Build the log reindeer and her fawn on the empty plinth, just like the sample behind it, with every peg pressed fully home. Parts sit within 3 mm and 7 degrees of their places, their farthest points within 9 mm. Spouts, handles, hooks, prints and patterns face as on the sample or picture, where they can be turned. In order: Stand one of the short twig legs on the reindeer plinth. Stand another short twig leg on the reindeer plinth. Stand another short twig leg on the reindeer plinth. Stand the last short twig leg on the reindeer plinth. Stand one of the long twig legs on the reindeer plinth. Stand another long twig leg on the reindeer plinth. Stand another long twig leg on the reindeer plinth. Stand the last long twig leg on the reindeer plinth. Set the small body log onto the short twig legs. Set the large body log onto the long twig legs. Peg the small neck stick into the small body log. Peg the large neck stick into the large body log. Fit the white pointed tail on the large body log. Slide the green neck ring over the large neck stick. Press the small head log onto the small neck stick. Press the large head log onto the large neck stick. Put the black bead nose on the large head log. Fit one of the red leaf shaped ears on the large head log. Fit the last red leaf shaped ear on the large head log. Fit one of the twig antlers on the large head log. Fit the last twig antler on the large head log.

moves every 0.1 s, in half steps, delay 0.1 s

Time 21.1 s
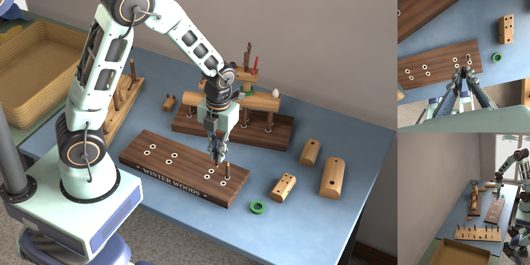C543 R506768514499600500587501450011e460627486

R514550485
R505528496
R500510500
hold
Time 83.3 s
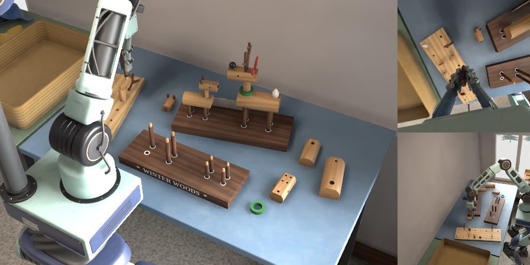C543 R434748597500600500587500450012e452639523

R520502399
R524506399
R527512403
R531518403
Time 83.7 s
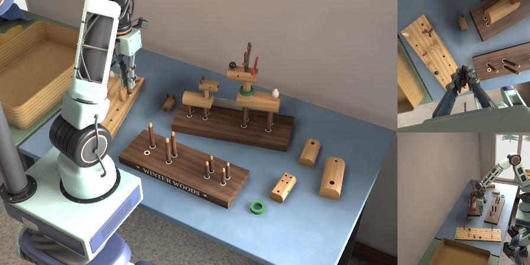C543 R439749574500600500586500450012e448629506

R534524406
R534530410
R536542414
R534550425
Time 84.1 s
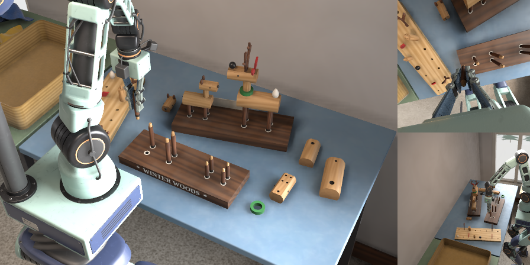C543 R447755554500600500586500450012e443623493

R527564443
R518572464
R508564484498498499500e551524542
R500550496
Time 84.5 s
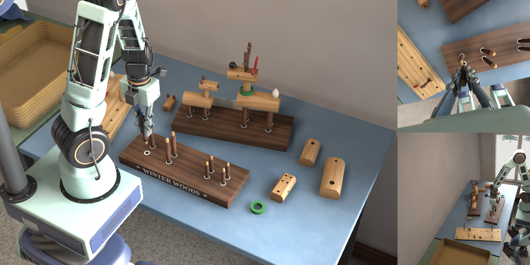C543 R452769543499600499586500450012e448625495

R498528499
R498510499
hold
hold
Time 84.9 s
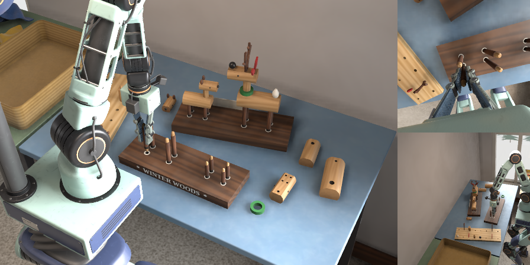C543 R452774543500600499587500450012e453628501

R500506500
R500510500
R500512500
R500512500
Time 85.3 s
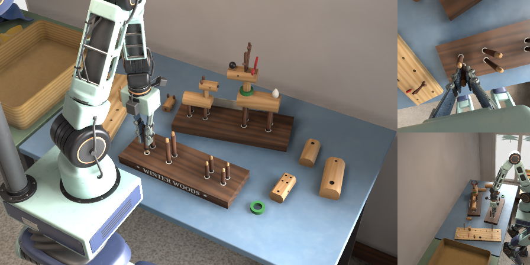C543 R452776543500600499587500450012e454629502

R500512500
R500510500
hold
hold
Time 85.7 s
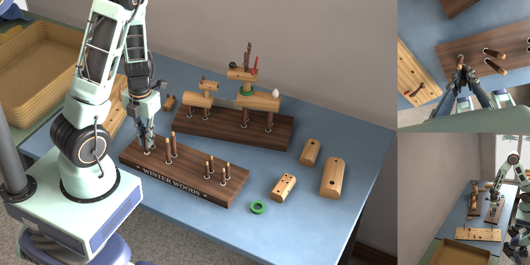C543 R452778543500600499587499450012e455630504

hold
R500508500
R500516500
R500516500
R500514500
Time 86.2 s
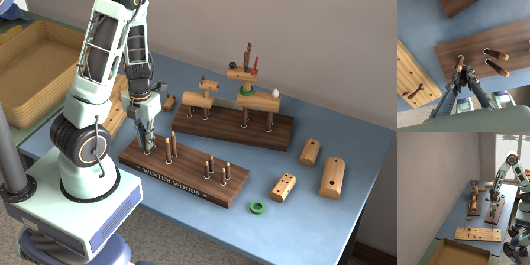C543 R452780543500600499587500450012e455631506

R500516500
R500518500
R501516498
hold
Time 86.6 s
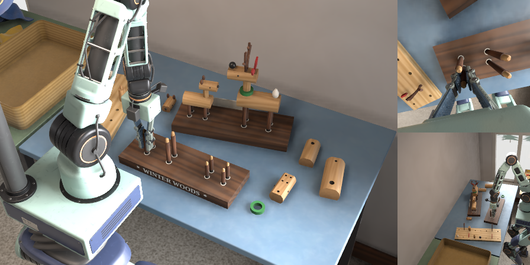C543 R452781543500600499587499450013e455631508

hold
R501506498
R501502498
R501500498
R501498498
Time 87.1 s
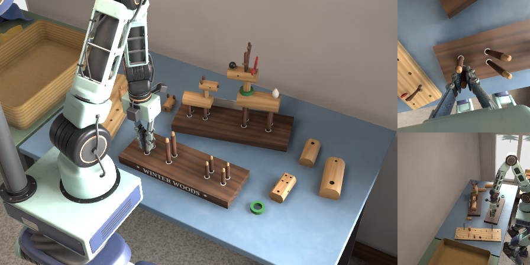C543 R452781543500600499587500450012e455632508

R501496498
hold
hold
R500498500
R500500500500502500517
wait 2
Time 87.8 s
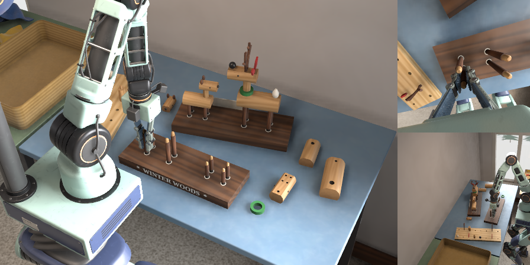C543 R452781543500600499587500450014e455632508

hold
hold
hold
R502478501
R502452501
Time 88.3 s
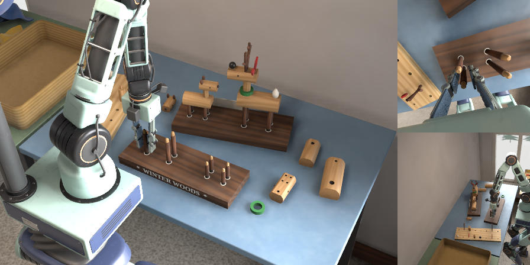C543 R452781543500600499586500450030e455632508

R503428499
R504416498
R514420497
R530436493499498502538
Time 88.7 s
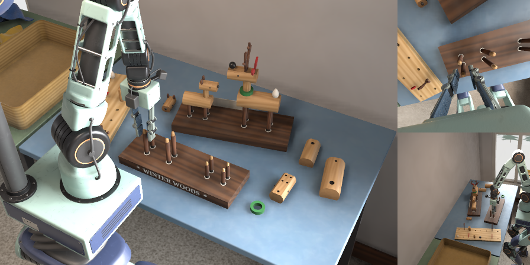C543 R453767543500600500586500450030e448625494

R560456488
R585472483500498500500
R598486480500496500500
R602494482
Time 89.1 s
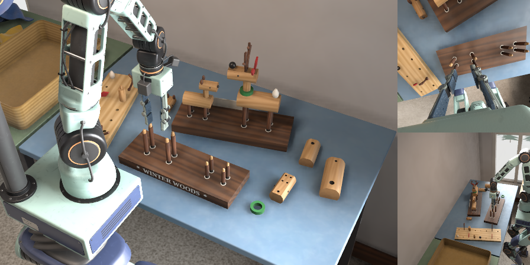C543 R464756541499600500587500451047e442622486

R605502484498498499500
R603508488498496499500e564520496
R602512489e570524495
R602514492499498497500e569526497
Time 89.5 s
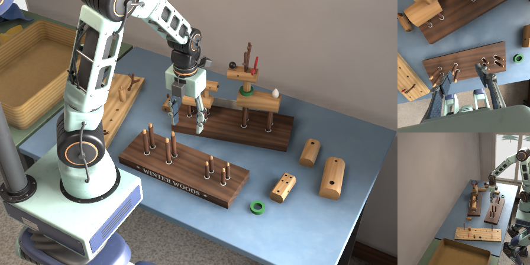C543 R487756538498600499588501453068e454625485

R601516494499496497500
R600520495
R601522498501498498500
R602522501501496498500
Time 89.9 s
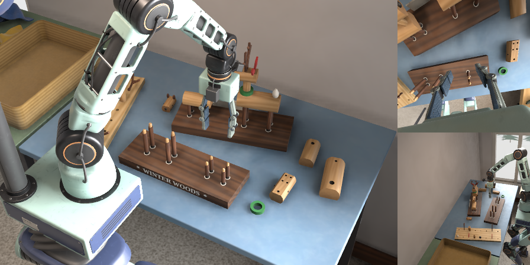C543 R509760536498600499590501455068e470632485

R600524503
R598524506499496497500
R599526509
R599528509501498498500
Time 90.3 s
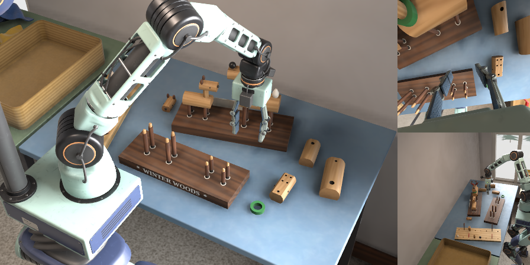C543 R531765537498600499591501458068e485643486

R598530510501498498500
R597532512499496497500e555570511
R595532516
R595536516501498498500
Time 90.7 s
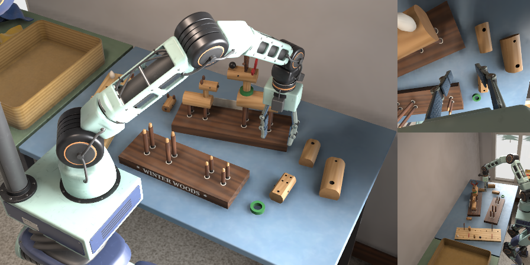C543 R552771540498600499592501460068e498657489

R591540518501498498500
R584540518
R564538515500498496500
R541534510
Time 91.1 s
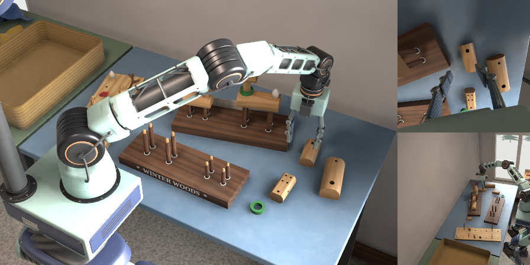C543 R572779543498600499592502462068e507678496

R519518507501498498500
hold
hold
hold
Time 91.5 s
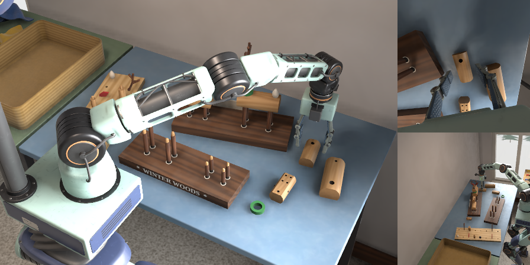C543 R578784545498600499593501463068e509687499

hold
hold
R502520501
R501540503501502498500
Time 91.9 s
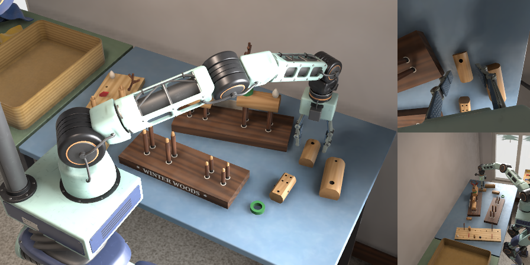C543 R578784545499600500593501463068e509686499

R499544502
R500532500500500500500
R500518500
hold
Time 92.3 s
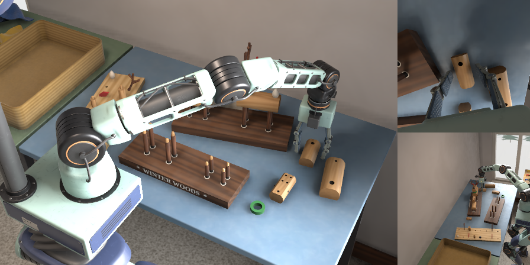C543 R578791545499600500593501462068e510691500

hold
R500500500500500500460
R500500500500500500460
R500500500500500500460
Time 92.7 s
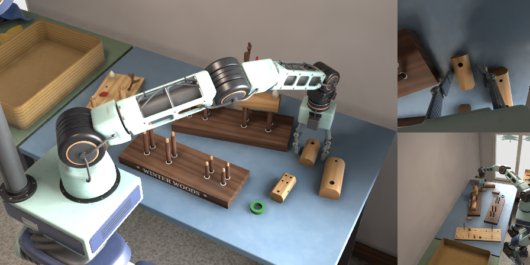C543 R578792545499600500593501462067e510691500

R500500500500500500460
R500500500500500500460
R500500500500500500490
R500500500500500500490
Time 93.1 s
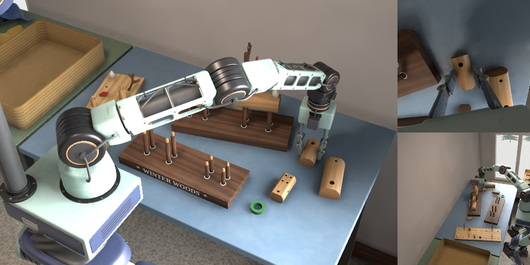C543 R578792545499600500593501462044e510691500

R500500500500500500490
hold
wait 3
R500478500500494500500
R497456498500486500500
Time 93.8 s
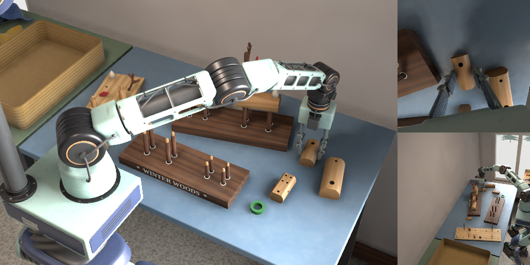C543 R578792545499600500593501463044e510691500

R487434494500476500500
R475428491500470500500
R464424486500466500500
R453432481499466502500e478428460
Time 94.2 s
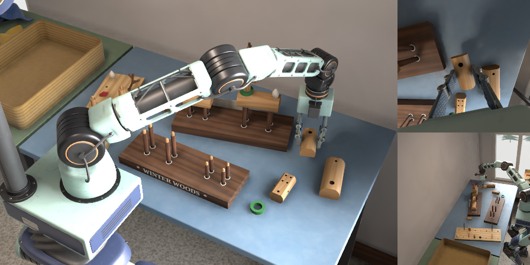C543 R574778544500600500598500481044e508680496

R446440480499466502500
R440446478499466502500
R434450477499466502500
R431458475499466502500
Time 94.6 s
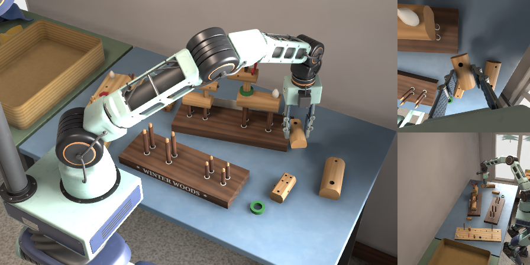C543 R562765539501600499600499507044e502663487

R429464474501464503500
R427468472501464503500
R426472471499466502500
R423476472499466502500
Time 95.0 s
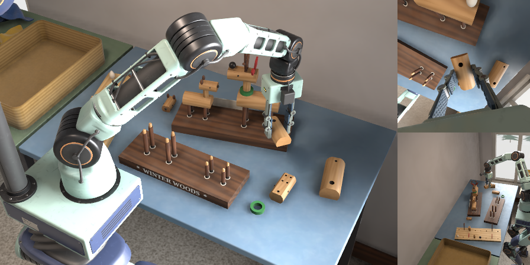C543 R546758533501600500594500533044e492649479

R421482471499466502500
R421486471501466503500
R421492471501466503500e456466469
R423498472498466503500e458472473
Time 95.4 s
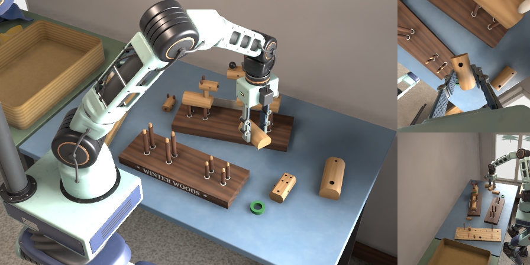C543 R529754526501600500583500556044e481639472

R423508472499466502500e459474479
R423516472499466502500
R432530473499466502500
R439544477501466503500
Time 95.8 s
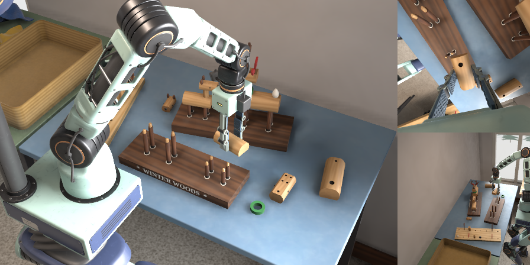C543 R513757519500600499566501575044e471632467

R459548486501472503500
R478544493500480500500
R494526498500490500500
R497508501500496500500
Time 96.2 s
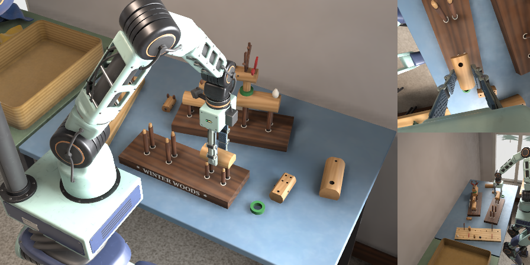C543 R505767517500600499551501586044e472633466

hold
hold
R503506502
R503512502
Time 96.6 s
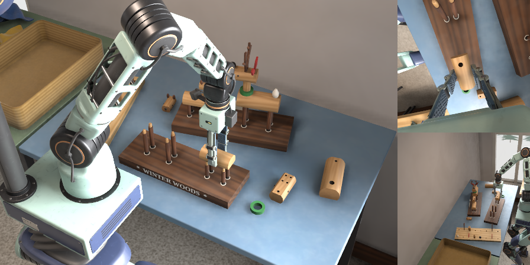C543 R505767517500600499550501587044e473633466

R503514502
R502512501
R500512500
R499512502
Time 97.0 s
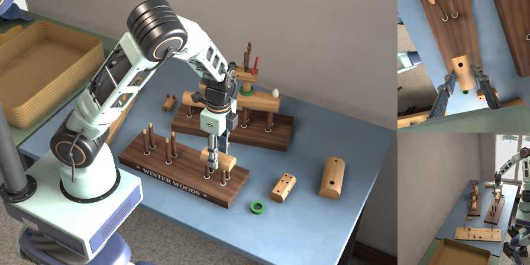C543 R506770517500600499550501587044e476635467

hold
R502506501
hold
hold
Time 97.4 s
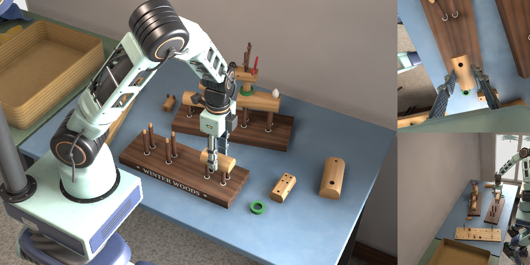C543 R505771517500600499550501587044e476636468

hold
R502506501
R502510501
R502516501
R502518501
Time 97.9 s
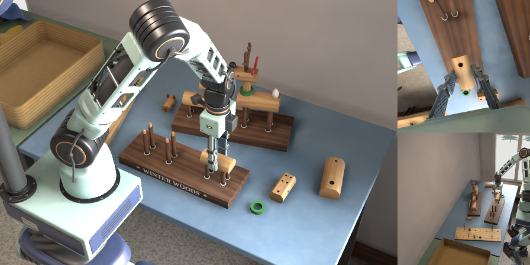C543 R505771517500600498550501587044e477636468

R502518501
R502518501
hold
hold
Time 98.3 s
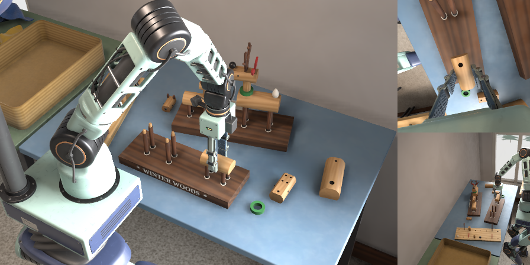C543 R505773517500600499550501587044e478636468

hold
R502508501
R502502501500500500524
R502500501
hold
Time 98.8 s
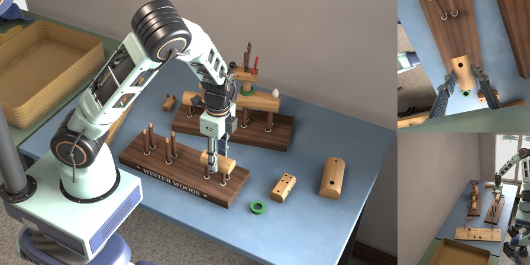C543 R505773517500600498550501587045e477636468

hold
hold
hold
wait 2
R502476501500506500500
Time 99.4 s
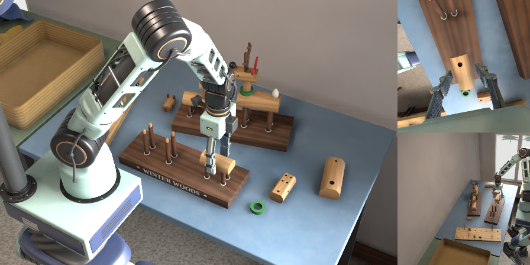C543 R506773517500600499550501587068e477636468

R507452500500512500500
R524432499500522500500
R544428498500532500512
R565440499500536500500
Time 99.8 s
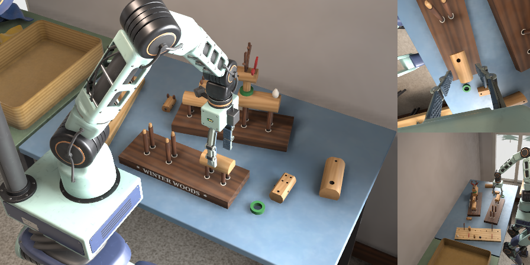C543 R508764517500600499558501581068e471632467

R584454499500536500500e520514491
R594472498502536501500
R598486499500536500500
R598496499500536500500
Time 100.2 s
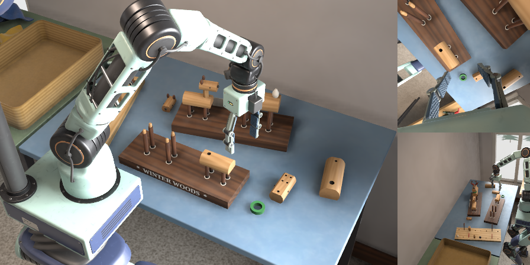C543 R524753517499600499578501563080e474634465

R598504499498536499500
R599512497499538497500
R597518501499536497500
R595524499501536498500
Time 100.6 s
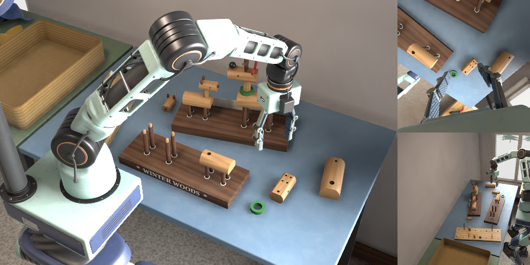C543 R546753517499600499592501539080e486644468

R593530500501536498500
R593534500499536497500
R591538499499536497500e553574525
R587546498499536497500
